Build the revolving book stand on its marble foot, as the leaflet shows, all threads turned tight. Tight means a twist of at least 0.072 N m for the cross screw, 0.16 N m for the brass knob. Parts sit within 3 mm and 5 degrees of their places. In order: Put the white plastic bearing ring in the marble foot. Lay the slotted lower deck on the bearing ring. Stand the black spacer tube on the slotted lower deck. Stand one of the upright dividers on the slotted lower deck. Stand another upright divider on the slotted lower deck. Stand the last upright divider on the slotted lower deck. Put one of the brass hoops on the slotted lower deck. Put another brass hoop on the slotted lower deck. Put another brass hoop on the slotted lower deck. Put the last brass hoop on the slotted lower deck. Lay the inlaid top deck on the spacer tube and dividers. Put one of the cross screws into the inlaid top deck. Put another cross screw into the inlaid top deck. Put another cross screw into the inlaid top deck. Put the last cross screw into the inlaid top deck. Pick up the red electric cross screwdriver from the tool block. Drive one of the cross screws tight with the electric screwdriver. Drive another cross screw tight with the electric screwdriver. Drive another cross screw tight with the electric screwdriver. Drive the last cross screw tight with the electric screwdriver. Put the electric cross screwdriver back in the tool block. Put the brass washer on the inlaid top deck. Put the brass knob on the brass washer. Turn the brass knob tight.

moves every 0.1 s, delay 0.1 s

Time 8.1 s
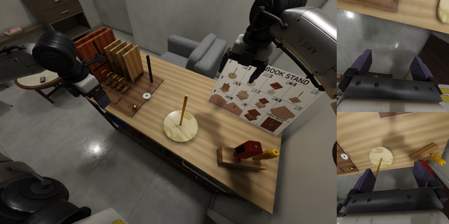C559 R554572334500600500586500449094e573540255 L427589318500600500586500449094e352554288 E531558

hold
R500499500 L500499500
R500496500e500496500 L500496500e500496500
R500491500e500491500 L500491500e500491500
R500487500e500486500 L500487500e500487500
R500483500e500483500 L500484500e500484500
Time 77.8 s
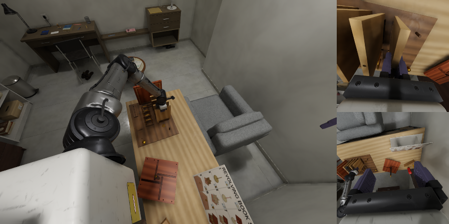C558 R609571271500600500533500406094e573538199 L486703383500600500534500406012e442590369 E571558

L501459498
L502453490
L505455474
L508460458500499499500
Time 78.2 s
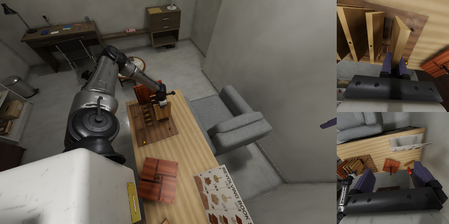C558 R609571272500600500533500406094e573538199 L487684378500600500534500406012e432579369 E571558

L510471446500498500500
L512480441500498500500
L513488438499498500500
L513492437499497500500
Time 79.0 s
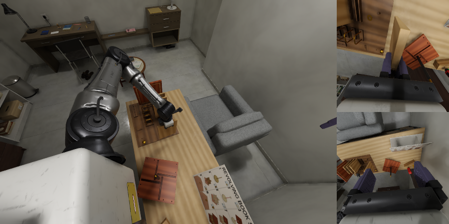C558 R609571271500600500533500406094e573538199 L497673325500600501541501409012e443585369 E571558

L513502437499495500500
L512503437499495500500
L511504437499494500500
L509505436499493500500e551542476
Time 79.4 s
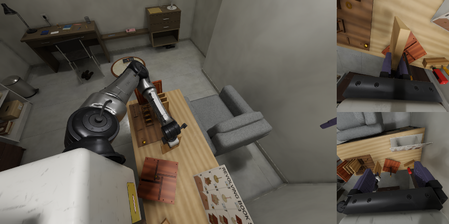C558 R609571271500600500533500406094e573538199 L503675298500600501548501412012e463603364 E571558

L506505436499491500500e550542469
L503506436499489500500
L498508437499486500500
L493511437500483500500
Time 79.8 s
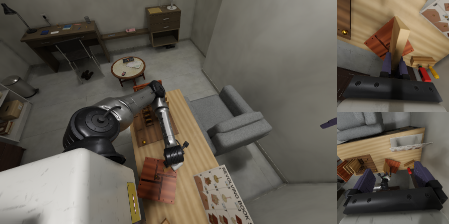C558 R609571271500600500533500406094e573538199 L504678270500600500562500422012e482622348 E571558

L485513440500479500500e514548448
L479515443499475499500e501546448
L473517453499472500500e485541455
L470518465499472500500e474534465
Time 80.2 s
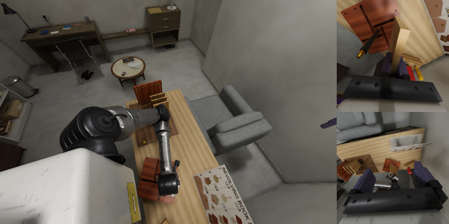C558 R609571271500600500533500406094e573538200 L496684246500600500586500449012e483642326 E571558

L474518483499474500500e469522481
L479517497500478500500
L486513508500484500500e468506503
L491510511500489500500e468503506
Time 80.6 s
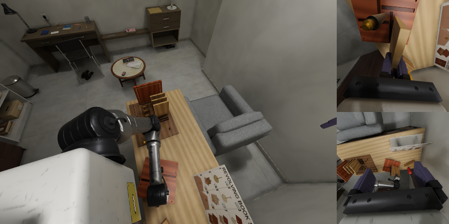C558 R609571271500600500533500406094e573538199 L487692242501600500598499480012e469649322 E571558

L496505509e480501504
Le494500501
L501499500500500500500
hold
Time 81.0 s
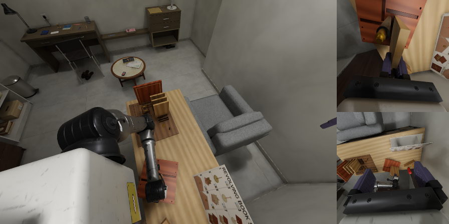C558 R609571271500600500533500406094e573538199 L486693245500600500599500485012e464650323 E571558

hold
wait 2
L500501500
L499503500
L499505500
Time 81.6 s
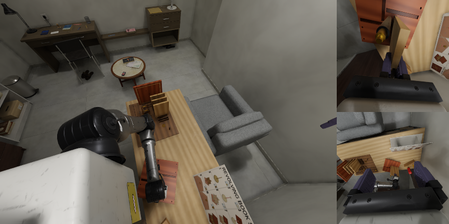C558 R609571271500600500533500406094e573538199 L485694244500600500599500485012e464650323 E571558

L499505500e493502498
L499505500
L499505500
L500506500e494502498
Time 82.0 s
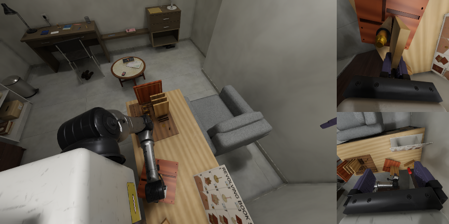C558 R609571271500600500533500406094e573538199 L485696244501600500599500485012e462650323 E571558

L500505500e492502497
L499504500e494501498
hold
hold
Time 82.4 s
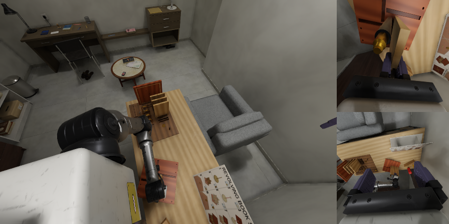C558 R609571271500600500533500406094e573538199 L485698244501600500599500485012e459651322 E571558

L500501500500499500510
L500501500500499500506
hold
hold
hold
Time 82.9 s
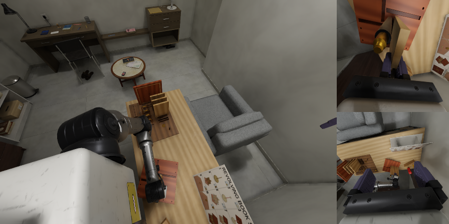C558 R609571271500600500533500406094e573538199 L485698244501600500599499485017e459651322 E571558

hold
hold
hold
L500485500
L501470501500501500512
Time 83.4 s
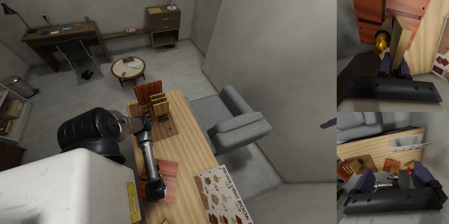C558 R609571271500600500533500406094e573538199 L485698244500600500599500486018e459651322 E571558

L505460506500502500500e510496505
L510456514500503500500e515492511
L520463530500504500500e516483524
L528474543501506501500e514473537
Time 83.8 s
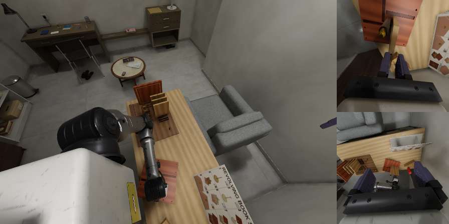C558 R609571271500600500533500406094e573538199 L488680249501600500598499482022e464647328 E571558

L531483553501507500500e508464545
L529488555500507500500
L522490558500508500500
L517491560500508500500
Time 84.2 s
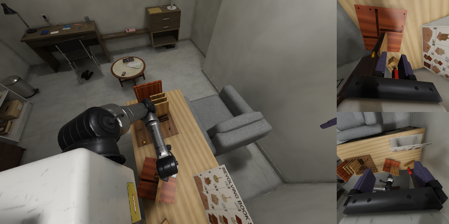C558 R609571271500600500533500406094e573538199 L500673271500600500596500472030e464630347 E571558

L510492562500508500500
L505493562500508500500
L499494563500508500500
L495495563500508500500
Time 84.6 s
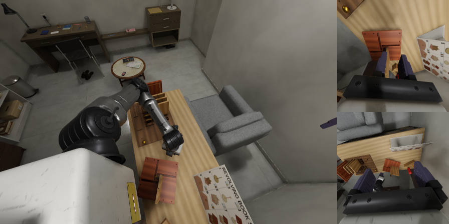C558 R609571271500600500533500406094e573538199 L504670298500600500592500460030e451609362 E571558

L490495563501508500500
L487495561501508500500
L485496561500508500500
L484498561500509500500
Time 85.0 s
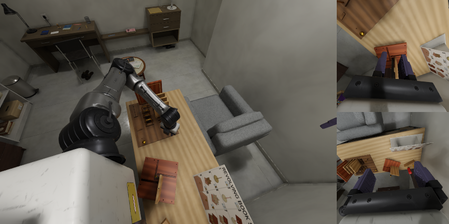C558 R609571271500600500533500406094e573538199 L499668325500600500586500449030e435587368 E571558

L483500561500509500500
L483502560500510500500
L483505561500512500500
L484508561501513500500
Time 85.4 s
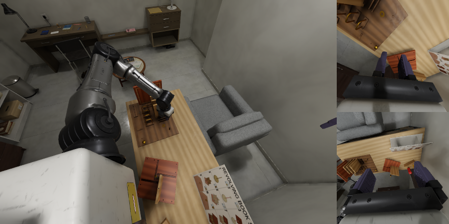C558 R609571271500600500533500406094e573538199 L492668352500600500578500437030e426574368 E571558

L485513559501514500500
L486518558500516501500
L487525555500518501500
L489530550501520500500
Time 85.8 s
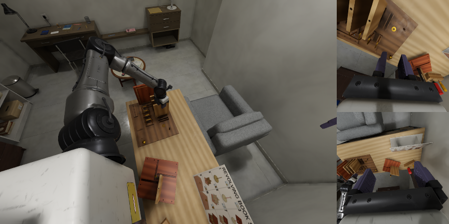C558 R609571271500600500533500406094e573538199 L486675378500600500562500422030e427575368 E571558

L492534539501520500500
L494533528500517500500
L497528516500513500500
L499521507501509500500e511514500
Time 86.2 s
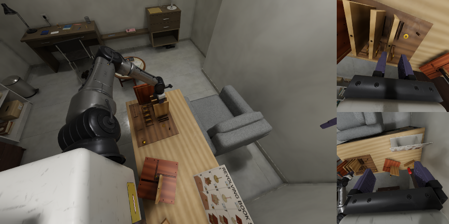C558 R609571271500600500533500406094e573538199 L482688394500600499540500408030e431585368 E571558

L500512501
hold
L500501499500501501500
hold
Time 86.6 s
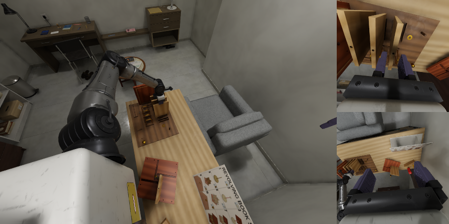C558 R609572273500600500532500405094e572539201 L482693397500600500534500406030e434587370 E571558

L501500500500500500500
hold
hold
hold
L500509500
